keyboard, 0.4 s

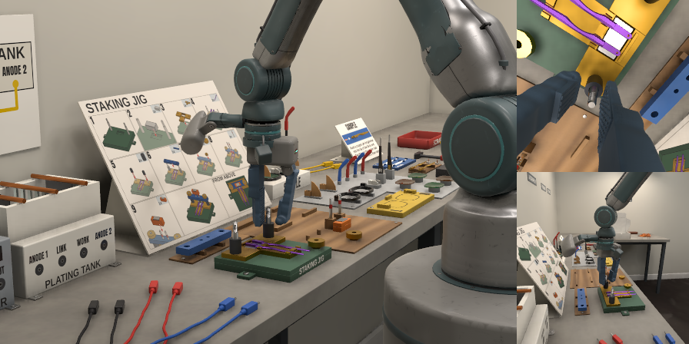R 5 398 1481, 0 100 1, -96 -1 27, 26. Base. Camera 454, 0 21 98, 100 1 0

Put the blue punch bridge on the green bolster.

> a9 r33 s1 q17 z7
